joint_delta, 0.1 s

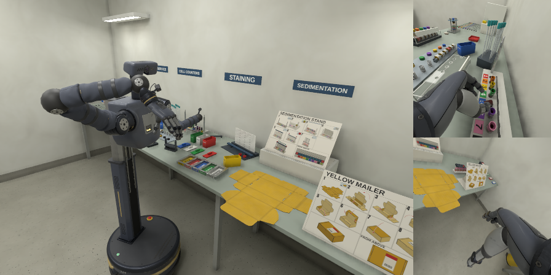R joints 9 120 20 118 109 -69 37, 425 -330 452, 0 0 -100, 100 0 0, 96, tips 15 -12 123, 21 106 124, 4 106 125, -13 107 122, -28 104 102. L joints -11 41 70 63 -29 -77 131, 23 894 79, -3 72 -69, 100 3 0, 15, tips 15 -26 125, 15 -68 126, 6 -44 74, -10 -40 66, -22 -39 59. Torso joints 734. Base. Camera 872 -1107 777, -31 88 -36, 94 34 2

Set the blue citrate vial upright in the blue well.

L502497497492496508507501t500500500i500500500m500500500r500500499l501500500 B500500500
